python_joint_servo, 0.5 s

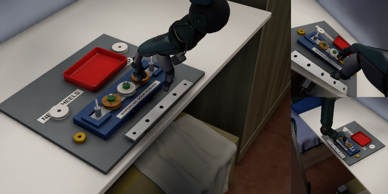R joints 63 72 118 -49 3, 268 -379 81, 4 -2 -100, 41 -91 3, 54, tips 15 13 124, 24 81 125, 7 81 125. Torso joints 937. Base. Camera 600 249 639, -34 -68 -65, -88 47 -3
arm.servo_j([1.107, 1.254, 2.057, -0.848, 0.053])
arm.gripper.move(0.054)
arm.move_thumb(0.015, 0.013, 0.124)
arm.move_index(0.024, 0.081, 0.125)
arm.move_middle(0.007, 0.081, 0.125)
torso.move(0.937)
base.move(0.000, 0.000, 0.000)

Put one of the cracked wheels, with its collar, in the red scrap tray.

arm.servo_j([1.168, 1.278, 1.861, -0.676, -0.006])
arm.move_thumb(0.015, 0.012, 0.124)
arm.move_middle(0.007, 0.082, 0.125)
